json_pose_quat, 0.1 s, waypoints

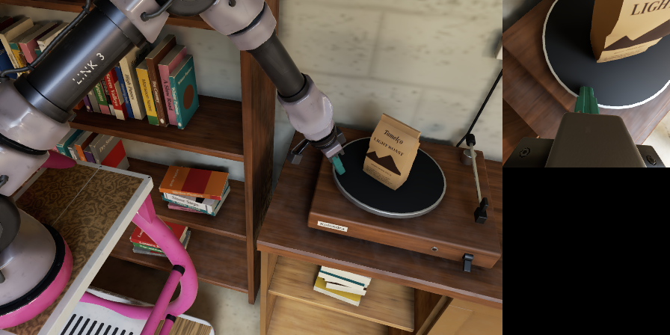R 710 427 15, 36 29 -89, 64 -77 0, 0. Camera 706 -306 708, -21 68 -70, 96 29 -1
{"arm": {"position": [0.710, 0.427, 0.015], "rotation": [0.081, -0.914, -0.329, -0.223], "gripper": 0.000}}

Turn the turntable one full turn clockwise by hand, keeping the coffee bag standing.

{"arm": {"position": [0.706, 0.436, 0.011], "rotation": [0.077, -0.919, -0.319, -0.220]}}
